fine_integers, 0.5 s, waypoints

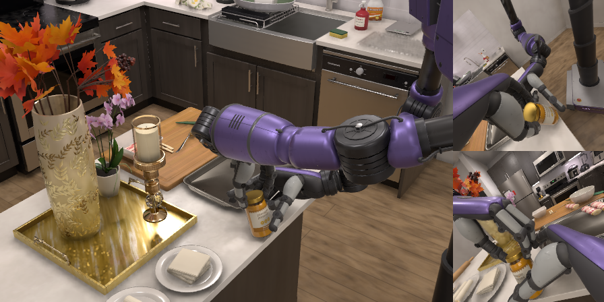R 659 -198 80, 80 45 -38, 49 -87 1, 168, tips 27 -19 216, 42 181 219, 11 183 219, -17 70 115, -37 69 104. L 664 -190 141, 0 0 -100, 76 65 0, 58, tips 27 -39 218, 42 -124 219, 11 -123 218, -17 -75 98, -39 -73 89. Camera 925 1186 1149, -11 -85 -52, -99 14 -1
65885,-19779,7967,-23248,-6249,-15543,16800,2664,-1857,21597,4173,18120,21888,1124,18291,21941,-1720,7033,11546,-3742,6864,10381,66450,-19036,14093,-13169,-28487,-44,5842,2742,-3858,21796,4205,-12357,21900,1070,-12283,21842,-1736,-7511,9782,-3859,-7291,8886

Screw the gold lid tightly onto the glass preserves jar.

65870,-19770,7961,-23247,-6248,-15547,16750,2628,-1877,21681,4178,18297,21850,1137,18308,21931,-1729,7027,11548,-3738,6885,10332,66532,-19037,14530,-13156,-28464,-54,4354,2792,-6258,21281,4003,-11150,21654,1105,-11275,21619,-1802,-7505,9803,-3783,-7286,8894
